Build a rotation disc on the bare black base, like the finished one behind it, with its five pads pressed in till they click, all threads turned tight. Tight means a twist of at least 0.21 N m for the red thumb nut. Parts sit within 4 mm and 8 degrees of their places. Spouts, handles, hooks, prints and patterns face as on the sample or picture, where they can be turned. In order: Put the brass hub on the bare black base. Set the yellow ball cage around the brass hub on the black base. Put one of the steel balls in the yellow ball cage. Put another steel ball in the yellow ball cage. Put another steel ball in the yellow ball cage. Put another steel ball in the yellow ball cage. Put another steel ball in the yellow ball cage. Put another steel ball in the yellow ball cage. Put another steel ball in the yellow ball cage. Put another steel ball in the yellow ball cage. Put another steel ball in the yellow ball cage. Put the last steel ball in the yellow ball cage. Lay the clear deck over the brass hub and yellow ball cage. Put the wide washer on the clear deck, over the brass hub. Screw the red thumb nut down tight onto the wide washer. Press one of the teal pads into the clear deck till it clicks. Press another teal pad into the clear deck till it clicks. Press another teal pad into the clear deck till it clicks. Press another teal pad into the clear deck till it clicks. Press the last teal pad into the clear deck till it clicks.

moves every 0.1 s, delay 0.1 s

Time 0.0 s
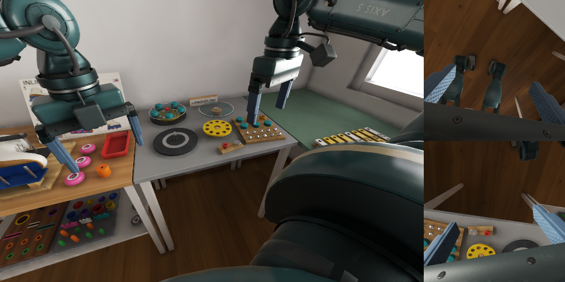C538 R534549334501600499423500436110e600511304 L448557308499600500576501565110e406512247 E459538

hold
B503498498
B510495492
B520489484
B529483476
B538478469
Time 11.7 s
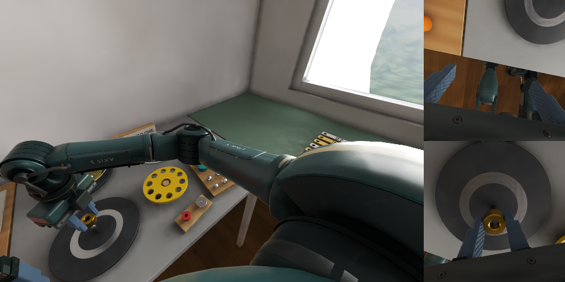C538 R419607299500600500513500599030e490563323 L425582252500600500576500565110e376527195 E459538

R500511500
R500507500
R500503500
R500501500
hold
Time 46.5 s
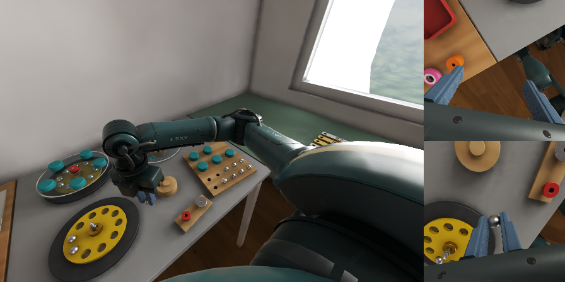C538 R454603309500600500597500476018e523562340 L410580239500600500600500494089e379532171 E459538

R458500468
R459500469
R459500469
R460501470
R465506474
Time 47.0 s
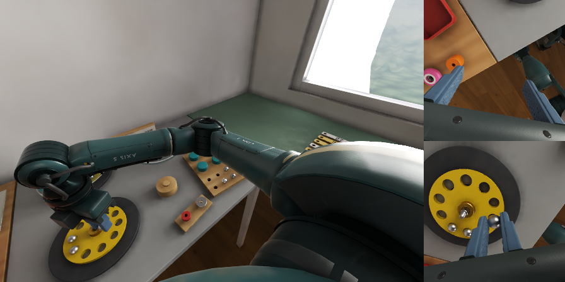C538 R433603294501600500597500476018e498562330 L410580239500600500600500494089e379532171 E459538

R473513480
R484517488
R494517495
R499511499
hold
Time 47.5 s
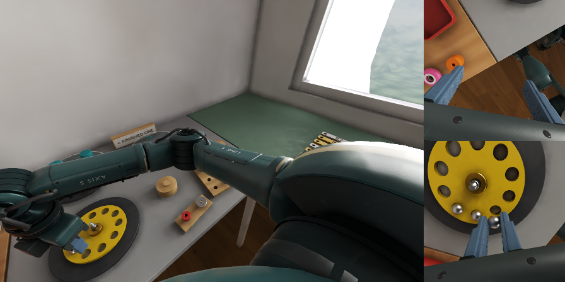C538 R421610285500600500597500476018e487563320 L410580239500600500600500494089e378532171 E459538

hold
hold
R501506500
R502512499
R502515499
R501514499
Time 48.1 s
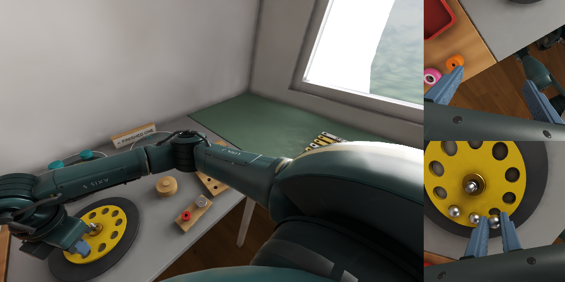C538 R421612285500600500597500476018e487565320 L410580239500600500600500494089e379532171 E459538

R500510500
R499506500500500500510
R500502500500500500506
R500501500
hold
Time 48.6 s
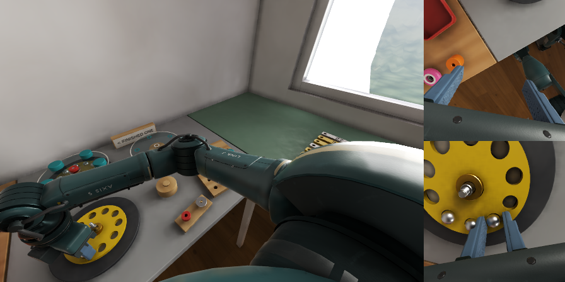C538 R421617284500600500597500476024e488567319 L410580239500600500600500494089e379532171 E459538

R500500500
hold
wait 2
R500488500
R501477501
R504471503
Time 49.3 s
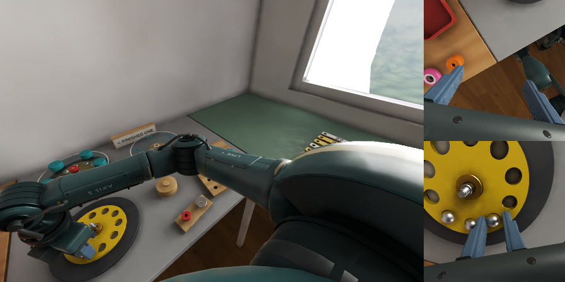C538 R421616284500600500597500476024e487567319 L410580239500600500600500494089e379532171 E459538

R511472507500500500506
R524480515
R536490523
R543497527499500499500
R546500528
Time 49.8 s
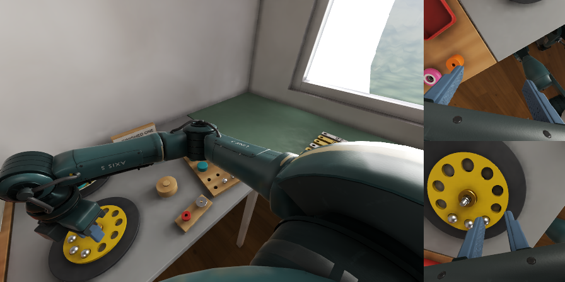C538 R431604291500600501597501476030e495562328 L410580239500600500600500494089e379532171 E459538

R547501528
R547500528
R546500529
R546500529
R546501528
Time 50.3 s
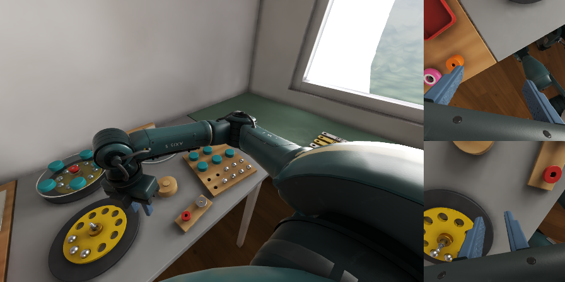C538 R457604306500600500597500476030e522563340 L410580239500600500600500494089e379532171 E459538

R546500529
R546500529
R546500529
R547500529
R546500529
